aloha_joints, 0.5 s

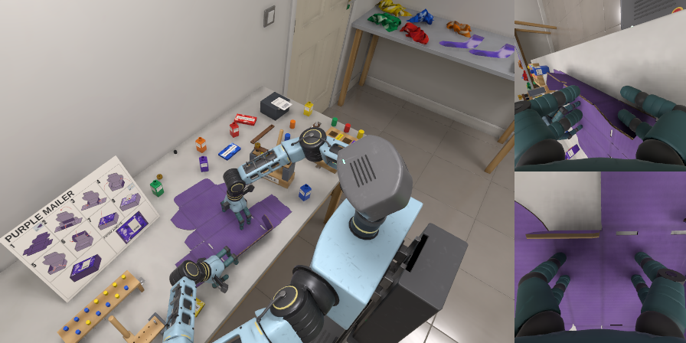R joints 82 15 -108 72 88 -69 -111, 507 -52 16, 0 -1 -100, -99 16 0, 93, tips 19 -54 131, 19 55 131, -19 55 131, -19 -55 131. L joints 48 66 -76 110 111 -53 -75, 372 136 55, -11 -70 -71, 10 70 -71, 48, tips 19 32 115, 19 -32 116, -19 -32 115, -19 32 116. Torso joints 708. Base. Camera 3 480 1117, 40 -53 -75, -78 -63 2
[0.835, 1.154, -1.318, 1.920, 1.944, -0.918, -1.315, 0.43, 0.019, 0.032, 0.115, 0.019, -0.032, 0.116, -0.019, -0.032, 0.115, -0.019, 0.032, 0.116, 1.425, 0.259, -1.884, 1.263, 1.533, -1.199, -1.943, 0.83, 0.019, -0.054, 0.131, 0.019, 0.055, 0.131, -0.019, 0.055, 0.131, -0.019, -0.055, 0.131, 0.708, 0.000, 0.000, 0.000]

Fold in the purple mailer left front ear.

[0.905, 0.991, -1.393, 1.964, 1.771, -0.845, -1.056, 0.43, 0.019, 0.033, 0.116, 0.019, -0.032, 0.116, -0.019, -0.032, 0.116, -0.019, 0.033, 0.116, 1.415, 0.257, -1.886, 1.254, 1.531, -1.187, -1.949, 0.83, 0.019, -0.054, 0.131, 0.019, 0.055, 0.131, -0.019, 0.053, 0.132, -0.019, -0.054, 0.132, 0.707, 0.000, 0.000, 0.000]
